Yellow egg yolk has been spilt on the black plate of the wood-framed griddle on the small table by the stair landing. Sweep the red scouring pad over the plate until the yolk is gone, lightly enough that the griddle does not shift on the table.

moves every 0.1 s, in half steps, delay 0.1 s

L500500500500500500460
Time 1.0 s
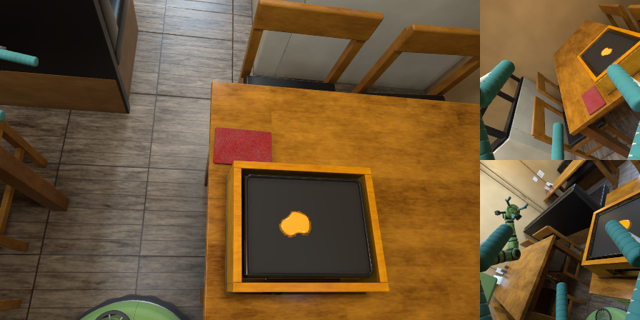C567 R574609227446507584582529550102e556634138 L444595314599507489487531406102e386630262

L518512506500496504460
L545528514499492513460
L575548523498486522460
L595560530498484527462
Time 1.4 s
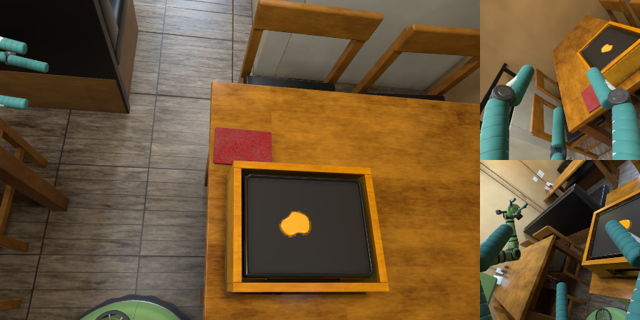C567 R574609227446507584582529550102e556634138 L448597315599511491488530405054e386630262

L603568535497480529500
L608570535498480531500
L608570535498480531500
L608570535499480533500
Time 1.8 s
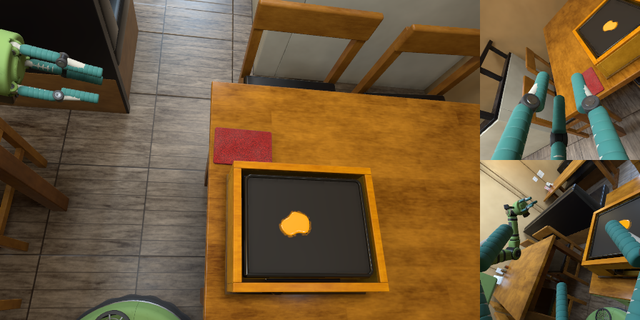C567 R574609227446507584582529550102e556634138 L465608321596528501493526404030e387629264

L608570535500478530500
L606570536500478532500
L606570536498478531500e547480552
L606568536498478531500e564484556
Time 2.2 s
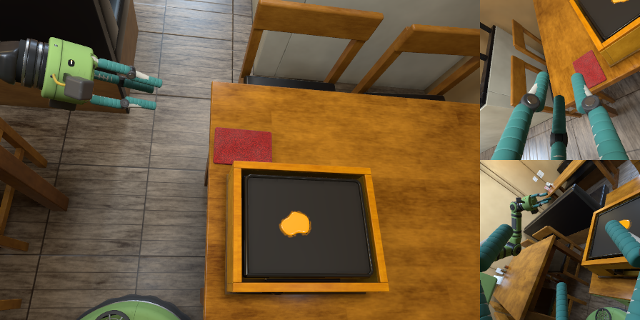C567 R574609227446507584582529550102e556634138 L483620326589545511499525403030e391626271

L606570536498478531500e584494552
L608568535500478532500
L608568535499478533500
L608568535499478533500
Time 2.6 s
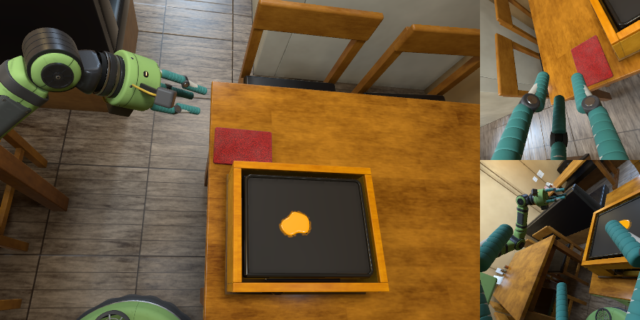C567 R574609227446507584582529550102e556634138 L500632332577560520506524403030e403624280

L608568535498478531500
L607568533498480531500
L607568533499480533500
L607568533499480533500
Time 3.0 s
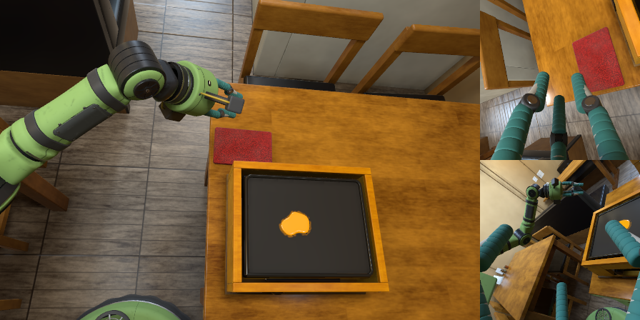C567 R574609227446507584582529550102e556634138 L518643338563573527513524404030e425624285

L599562530500480530500
L589554526500482526500
L564538519501486519500
hold
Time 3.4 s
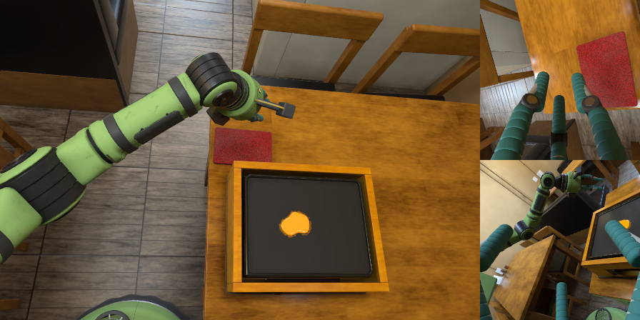C567 R574610227446507584582529550102e556634138 L534654343547583532519526405030e449618284

L512508504
hold
hold
hold
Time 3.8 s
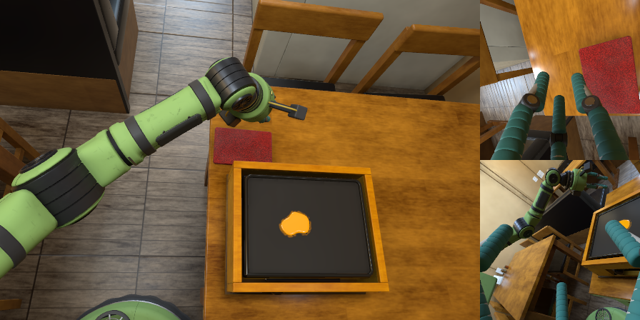C567 R574609227446507584582529550102e556634138 L537655344543584533520527406030e457615283

R500502500 L502502499
R500510500e500510500 L502510499e501506502
R500526500e500526500 L500526500e501522502
R500546500e498542501 L498546501e501540502
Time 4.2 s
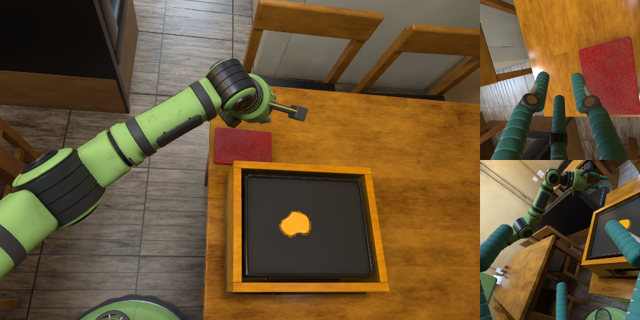C567 R574610227446507584582529550102e556634138 L537656344543584533520527406030e457616283

R501560502e497552499 L498560501e500550500
R501560502e497554499 L500562500e502552499
R500554500e500552500 L500554500e502550499
R499550498e500550500 L500548500e502550499
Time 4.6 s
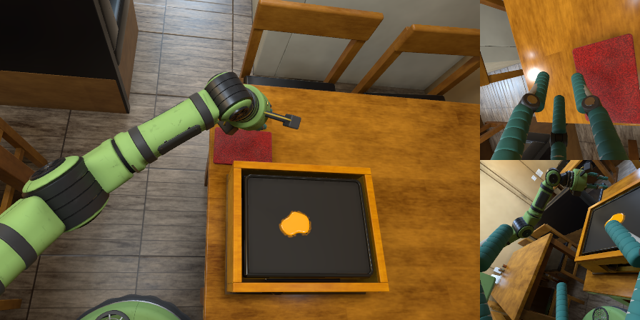C567 R574621228446507584582529550102e555643138 L537667344543584533520527406030e456625283

R499548498e500550500 L500548500e503548501
R500548500e502550499 L500548500e501548502
R500538500e504548500 L500538500e500546504
Re504532500 L500522500e500532504
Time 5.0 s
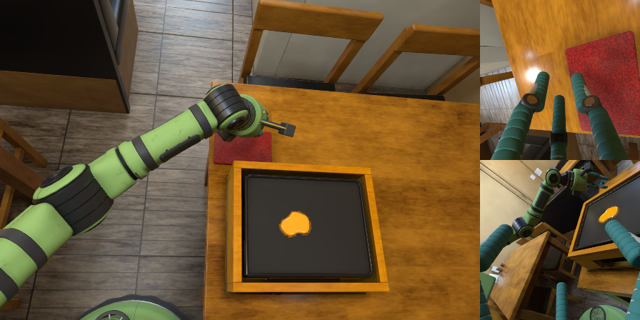C567 R574628227446507584582530550102e555652138 L537674344543584533520527406030e456633283

R500508500 L500508500
hold
hold
hold
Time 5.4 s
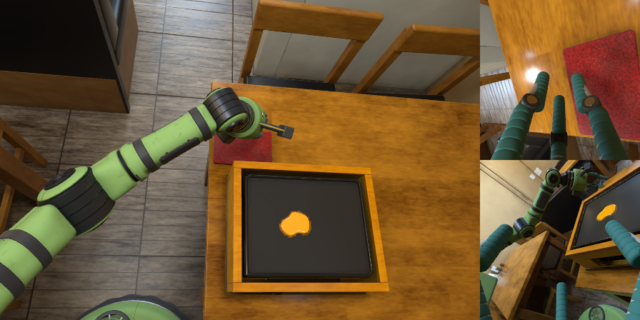C567 R574629227446507584582529550102e556654138 L537675344543584534520527406030e456635284

L500506500
L499528498
L498552496
L498566494499502503500
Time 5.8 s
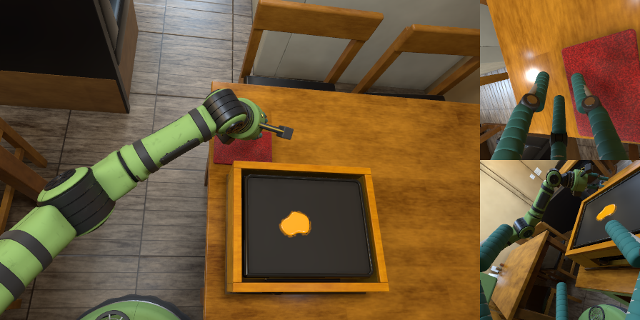C567 R574629227446507584582529550102e556654138 L537677344543584533520527406030e456635283

L498564496
L499554498
L496544500
L474528500
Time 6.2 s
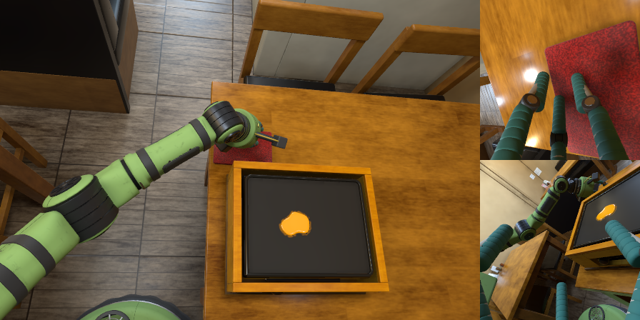C567 R574629227446507584582529550102e556654138 L537687343543584533519527406030e457638281

L450526499
L423524502
L408522502
L410522503498498505500
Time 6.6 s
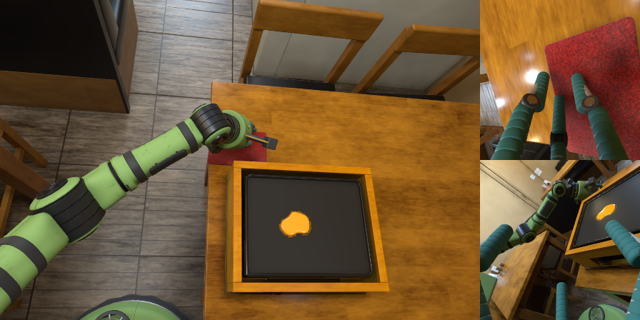C567 R574630227446507584582529550102e556654138 L531687343545583533520527406029e451642281

L427522502
L451522501
hold
hold
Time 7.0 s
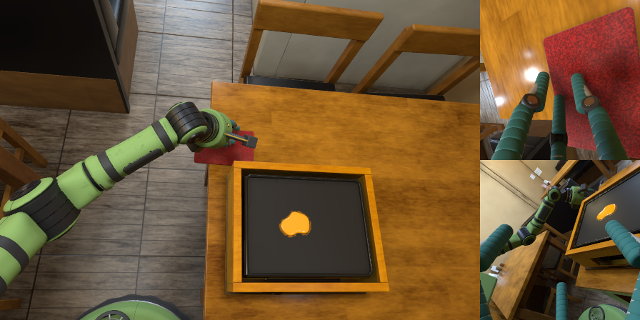C567 R574629227446507584582529550102e556654138 L521687343545583534520527406029e440646282

hold
L486520504
hold
hold
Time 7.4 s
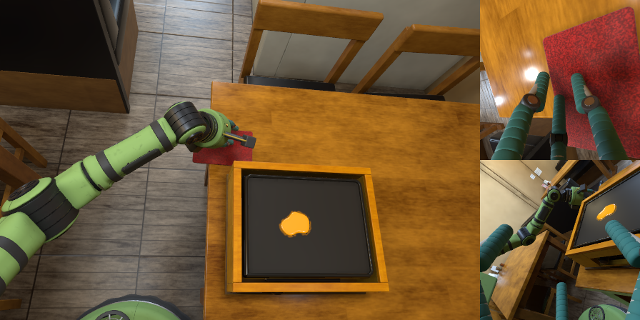C567 R574629227446507584582529550102e556654138 L521688343545583534520527406029e440646282

L483496501499502503500e482494508
L477476501502506499526
L466472497504516490500
L460476493509524479500
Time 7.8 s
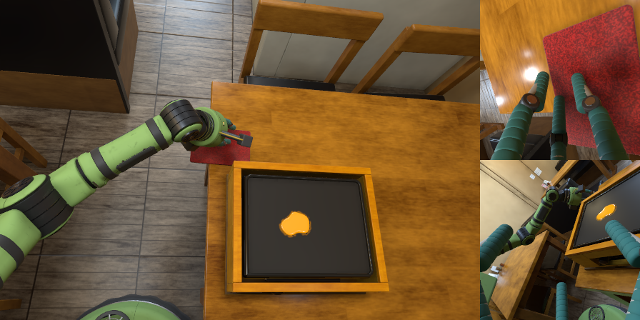C567 R574630228446507584582530550102e556654138 L518685343547582533518528406045e435645283

L452488488511530474500
L449494487512532471500
L450496488512534471500
L450496488511534469500
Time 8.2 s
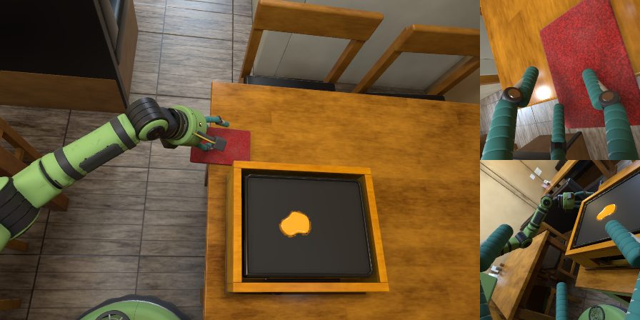C567 R574629227446507584582529550102e556654138 L511684341562573528507531405056e423648282

L450496488513532469500
L447496487513532469500
L447496487513532469500
L448500489512532471500
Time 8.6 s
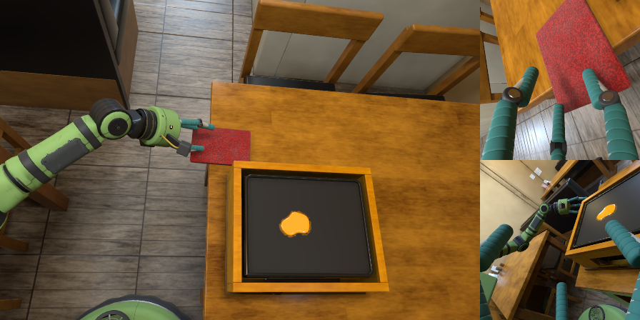C567 R574629227446507584582529550102e556654138 L502683339578559520495537407056e410649278

L452520490511528474500
L459546491508522477500
L473568492506514484500
L483572496
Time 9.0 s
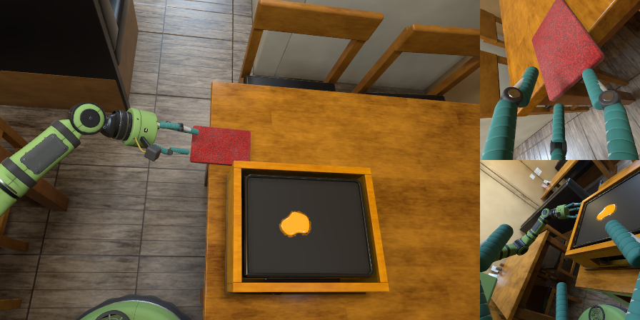C567 R574629227446507584582529550102e556654138 L494687337588546510487543411056e406652274

L492554497
L497530499
hold
hold
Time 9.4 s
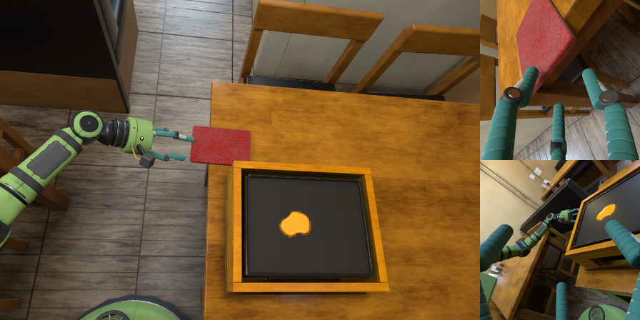C567 R574629227446507584582529550102e556654138 L493695337590544509487545412056e410655272

hold
hold
L520498502
L541498505
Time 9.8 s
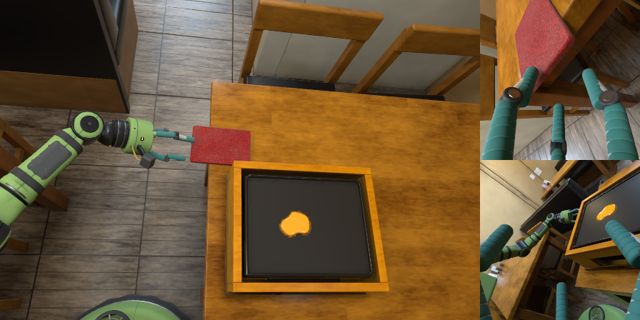C567 R574629227446507584582529550102e556654138 L494696337589544509487545412056e411655272

L554498506
L554500506
L539500505
L523500503
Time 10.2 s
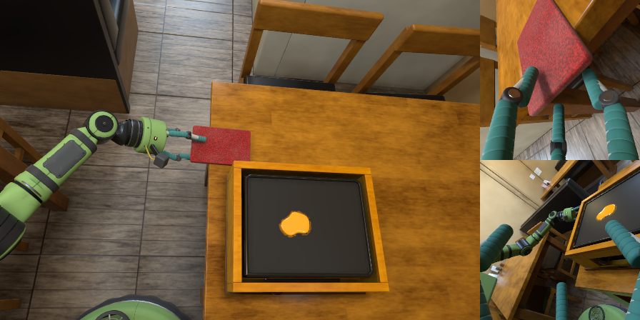C567 R574629227446507584582529550102e556654138 L502695338589544509486545412056e417655274

hold
hold
hold
L500500500498500501460
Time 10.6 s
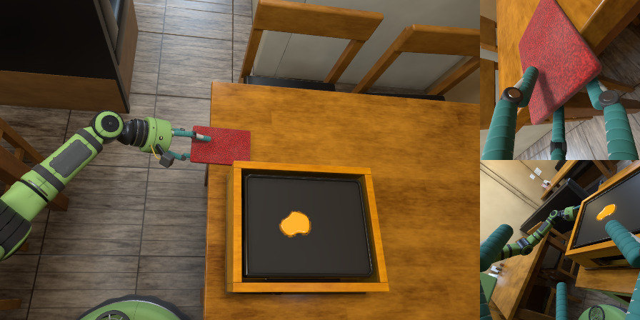C567 R574629227446507584582529550102e556654138 L503695338589544509487545412056e418655274

L500500500498500501460
L500498500500500500460
L500502500501500502460
L501512497499500503490
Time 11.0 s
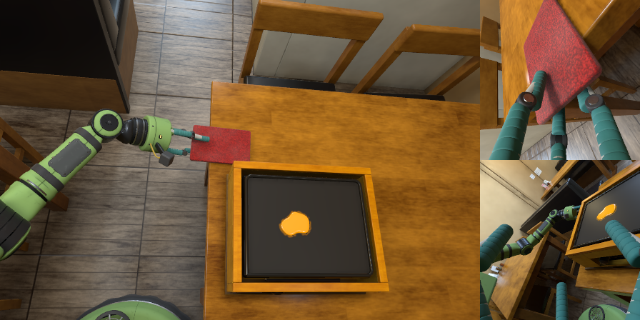C567 R574629227446507584582529550102e556654138 L503694338590542509487546412033e418655274

L501514497498502505490
L500512496498502505490
L500508496497502508490
L500504496497502508490
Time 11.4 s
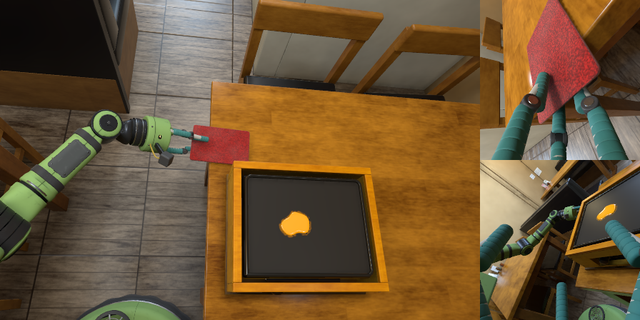C567 R574629227446507584582529550102e556654138 L503694339591541510488546412027e418655274

L500496496497502508490
L500486496497502508490
L500462496
L502436495498502505490
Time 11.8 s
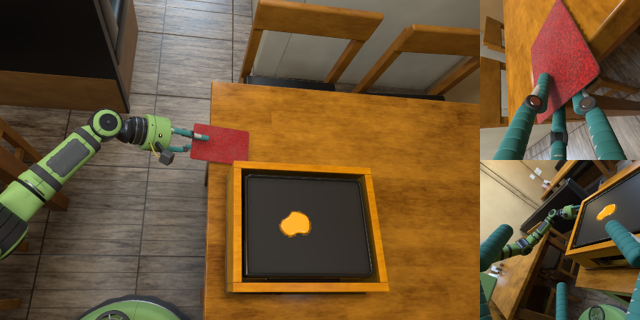C567 R574629227446507584582529550102e556654138 L504690339590542510488546412022e416655274

L511410489500500500490e459474517
L524394484502498495492e461474516
L538382476503496492493e467476514
L547374467504496490494
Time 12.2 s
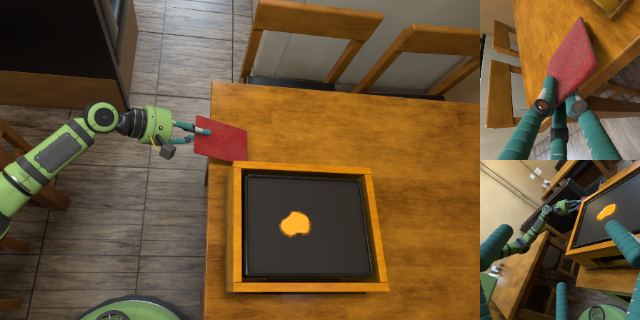C567 R574630228446507584582530550102e556654138 L507674336591540511490547412010e410651276

L549372456504496490495
L552378448504496490495
L557392433502496490495
L561410416502496490500
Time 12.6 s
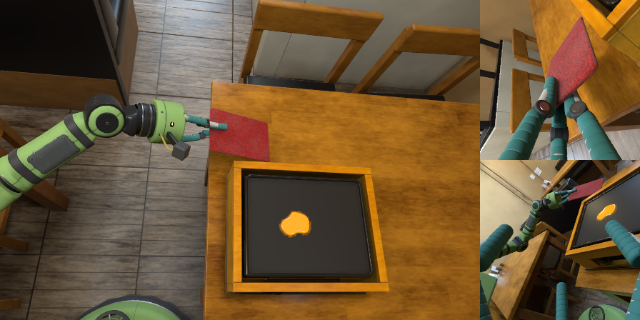C567 R574629227446507584582529550102e556654138 L515654329592536516496550413009e408648278

L566430393
L563454385501498493500
L560480378
L554504376
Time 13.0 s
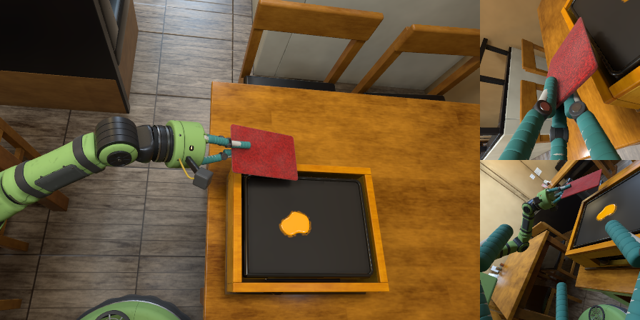C567 R574629227446507584582529550102e556654138 L525645311593532517498550414008e411651276

L552520375
L548530376
L542532387
L535530403
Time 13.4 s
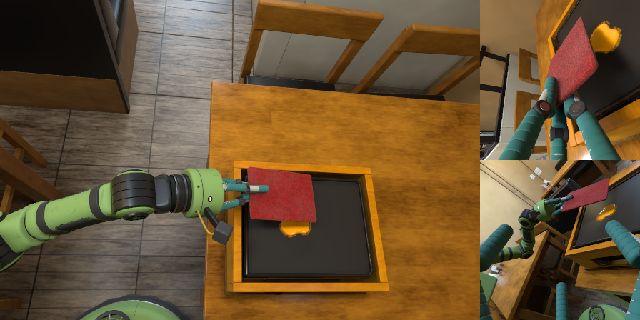C567 R574629227446507584582529550102e556654138 L533649290594531517499550414008e418662266

L521520437
hold
hold
L501502497
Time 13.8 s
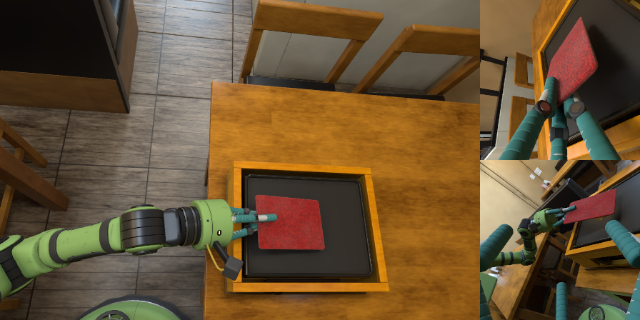C567 R574629227446507584582529550102e556654138 L536652282594531517499550413008e421665261

hold
hold
hold
L500516500502500499500
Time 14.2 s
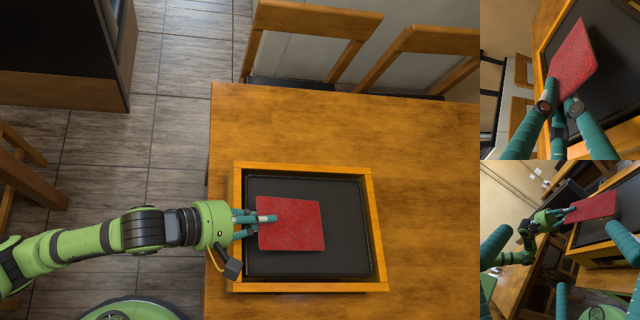C567 R574629227446507584582529550102e556654138 L536652282594531516499550413008e421666260

L500528500
L498538501501500497500
L497534499
L498530501e486502493
